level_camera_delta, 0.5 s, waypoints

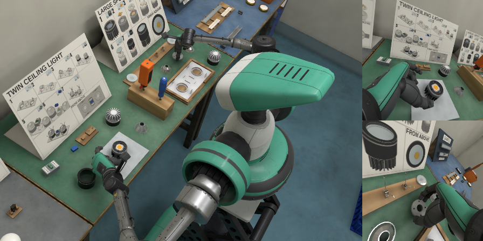R 233 1352 1521, 0 100 2, 2 -2 100, 45, tips 15 10 124, 24 69 126, 7 70 125, -10 41 61, -22 40 56. L -17 1301 871, 32 58 75, 92 1 -39, 55, tips 15 1 124, 15 -94 125, 6 -44 74, -10 -40 66, -22 -39 59. Base. Camera 1384, 14 77 63, 98 -18 0

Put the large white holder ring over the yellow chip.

R498489499500499500486t500506500i500497500m500497499r500500500l500500500 L500500500500500500501t500500500i500500500m500500500r500500500l500500499
